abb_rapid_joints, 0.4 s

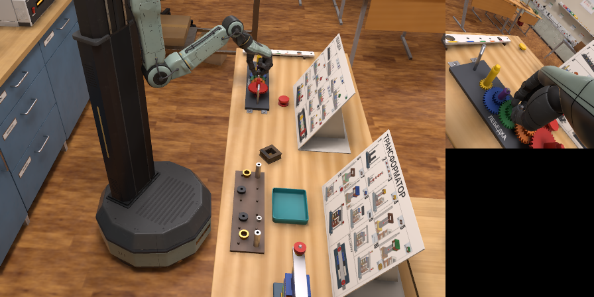R joints -52 -4 123 -5 -81 6, 362 358 71, 3 0 -100, 71 71 2, 9, tips 20 40 148, 31 67 150, 8 70 150, -14 51 68. Torso joints 681. Base. Camera 983 -1142 1053, -35 66 -66, 88 48 2
MoveAbsJ [-51.8,-3.8,122.6,-5.2,-80.9,5.5], vmax, fine, tool0;
g_MoveTo 9.2;
Set_thumb [19.5,40.3,148.3];
Set_index [31.3,66.9,149.6];
Set_middle [8.0,70.4,149.8];
Set_ring [-13.9,51.4,67.5];
Set_torso [681.4];
Set_base [0.0,0.0,0.0];

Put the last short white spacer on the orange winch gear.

MoveAbsJ [-51.7,-3.8,122.8,-5.1,-81.2,5.4], vmax, fine, tool0;
g_MoveTo 21.6;
Set_thumb [19.4,35.3,148.3];
Set_index [31.3,76.1,149.6];
Set_middle [8.1,76.1,149.7];
Set_ring [-13.3,48.0,77.0];
Set_base [-0.1,0.0,0.0];
